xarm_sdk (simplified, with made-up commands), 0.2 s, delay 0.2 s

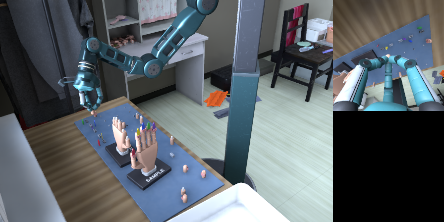R 486 332 171, 0 0 -100, -14 -99 0, 3, tips 0 -9 152, 8 4 153, -10 6 152. Base. Camera -41 1267 783, 19 -82 -53, -98 -20 -4
arm.set_servo_cartesian([486.2, 331.7, 170.9, 180.0, -0.2, -8.2])
arm.set_gripper_position(15)
arm.move_thumb(0.0, -8.9, 152.2)
arm.move_index(7.6, 4.4, 152.5)
arm.move_middle(-9.6, 5.6, 152.2)
base.move(0.0, 0.0, 0.0)

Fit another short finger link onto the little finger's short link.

arm.set_servo_cartesian([409.6, 369.6, 216.6, 180.0, -0.1, 9.0])
arm.set_gripper_position(0)
arm.move_thumb(0.0, -1.4, 148.2)
arm.move_index(-2.9, -1.5, 146.5)
arm.move_middle(0.4, -0.7, 146.4)
base.move(-0.1, 0.0, 0.0)
